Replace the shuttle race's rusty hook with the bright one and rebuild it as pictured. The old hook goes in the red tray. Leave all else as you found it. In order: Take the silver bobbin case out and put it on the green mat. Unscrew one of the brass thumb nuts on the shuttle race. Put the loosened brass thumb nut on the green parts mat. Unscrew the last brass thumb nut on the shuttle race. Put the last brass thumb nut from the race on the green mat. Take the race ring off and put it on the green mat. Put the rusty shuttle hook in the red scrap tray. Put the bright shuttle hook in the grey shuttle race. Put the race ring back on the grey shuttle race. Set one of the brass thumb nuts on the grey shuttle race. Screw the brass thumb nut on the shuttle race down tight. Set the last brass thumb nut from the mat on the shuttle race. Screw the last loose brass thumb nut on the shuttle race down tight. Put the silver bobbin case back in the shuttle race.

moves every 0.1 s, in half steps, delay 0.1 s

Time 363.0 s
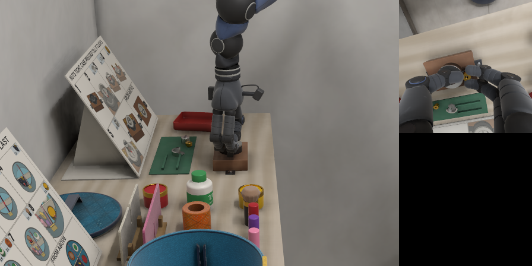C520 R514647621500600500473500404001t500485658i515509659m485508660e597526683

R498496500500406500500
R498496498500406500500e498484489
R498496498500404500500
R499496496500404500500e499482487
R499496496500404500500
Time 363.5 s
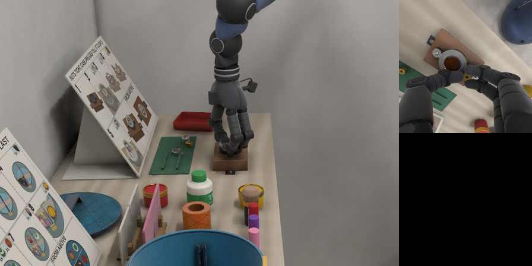C520 R513647621500600500558500419000t500485657i515507659m485509660e597521680

R499496496500402500500i500493497
R501496496500402500500e499482487
R501496496500400500500
R501496496500400500500e499478485
R501496496500400502500
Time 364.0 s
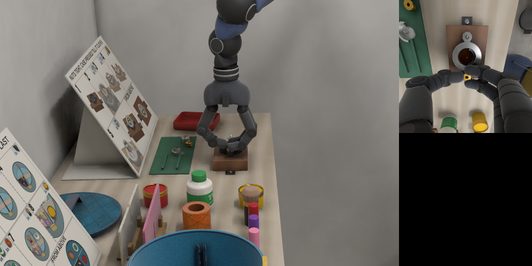C520 R513647621500600500600500497000t500485657i515507659m485509660e597516676

R503496496500400502500e499480484
R503496496500400500500
R503496496500400500500
R502496498500400502500e499480484
R502496498500400502500
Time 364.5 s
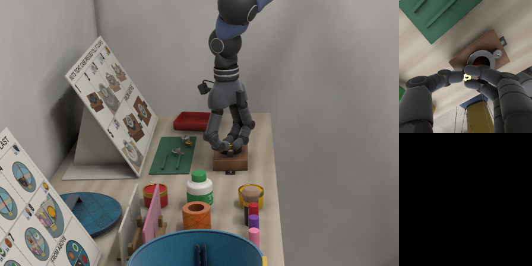C520 R513647620500600500561500579000t500485658i515506659m485509660e597509672

R504496499500400500500
R504496499500402500500e500480482
R504496501500404500500
R504496501500406500500e498498498
R502496500498406500500e500510510
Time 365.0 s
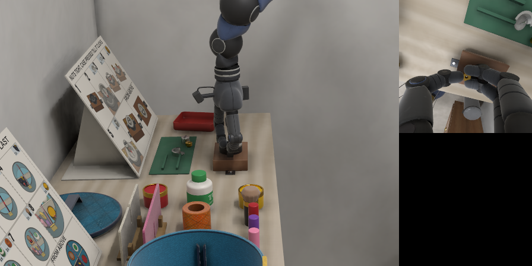C520 R514647620500600500474500597000t500485658i515506659m485509660e597502666

R502496500498420500500t500506496i500497498m500493496e500512510
R502496500500458502500t500501500i500499500m500499500e499516514
Rt500499500i500501500m500501500e500522520
R502498500500504500500t500498500i500502500m500503500e499526522
R502498498500522500500t500497499i500504499m500504499e498540530
